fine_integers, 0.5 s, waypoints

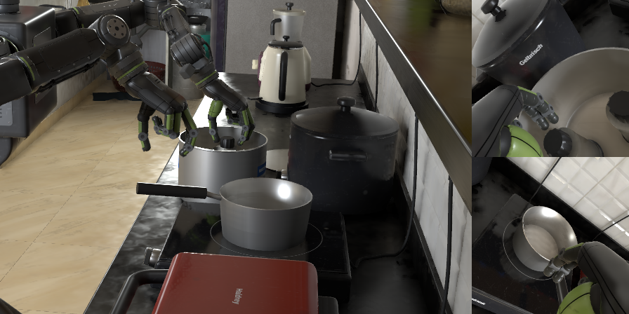R 398 -325 218, 0 0 -100, 98 -18 0, 56, tips 15 11 124, 24 83 126, 7 82 126, -10 40 66, -22 39 60. L 512 62 126, 0 0 -100, -99 14 0, 41, tips 14 -19 124, 24 -75 125, 6 -75 125, -10 -41 66, -21 -39 59. Base. Camera 514 -1697 635, 1 95 -30, 100 0 4
39801,-32462,21831,24144,20067,53,5625,1522,1118,12443,2384,8268,12577,678,8218,12580,-983,3987,6586,-2151,3906,5971,51218,6154,12577,20575,-23738,65,4086,1450,-1894,12406,2400,-7483,12530,609,-7476,12516,-955,-4073,6620,-2121,-3863,5925,0,0,0

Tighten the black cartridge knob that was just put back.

39821,-32534,21805,24150,20073,64,5654,1504,1048,12444,2381,8273,12574,680,8199,12577,-985,3988,6549,-2084,3889,5927,51329,6146,13526,30184,-8718,69,4108,1462,-1886,12418,2402,-7546,12528,607,-7530,12511,-955,-3976,6613,-2075,-3881,5862,-19,11,1
